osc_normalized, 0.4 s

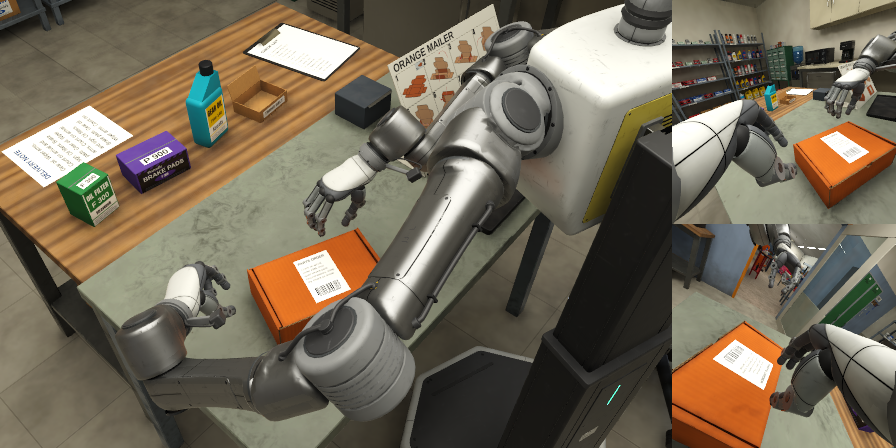R 329 346 158, 1 23 -97, 1 97 23, 46, tips 14 19 134, 26 81 136, 7 83 135, -12 84 131. L 219 614 214, 13 -54 -83, -95 18 -26, 17, tips 15 -27 134, 17 -74 135, 7 -47 80, -11 -44 71. Base. Camera -445 752 1087, 60 -32 -73, -48 -88 -1

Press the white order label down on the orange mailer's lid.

[-0.048, -0.407, 0.193, -0.009, 0.006, -0.092, 0.04, 0.000, 0.000, 0.000, 0.000, 0.000, 0.000, 0.000, 0.000, 0.000, 0.000, 0.000, 0.000, 0.000, 0.002, -0.001, 0.000, 0.000, 0.000, 0.67, 0.000, 0.000, 0.000, 0.000, 0.000, 0.000, 0.000, 0.000, 0.000, 0.000, 0.000, 0.000, 0.000, 0.000, 0.000]
